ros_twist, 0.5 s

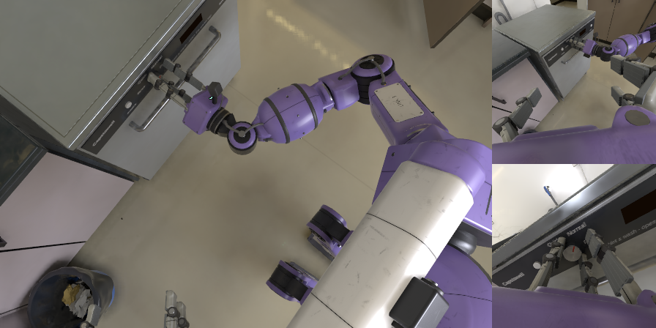R 724 -111 774, 100 0 0, 0 -72 -69, 35. L 416 255 981, 56 -65 -50, -72 -69 9, 128. Camera 343 36 1626, 10 -12 -99, -79 -61 -1

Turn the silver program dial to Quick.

right_twist: {linear: {x: 0.000, y: 0.017, z: 0.006}, angular: {x: -1.38, y: 0.00, z: 0.00}}
right_gripper: {position: 0.026}
left_twist: {linear: {x: 0.000, y: 0.000, z: 0.000}, angular: {x: 0.00, y: 0.00, z: 0.00}}
left_gripper: {position: 0.128}
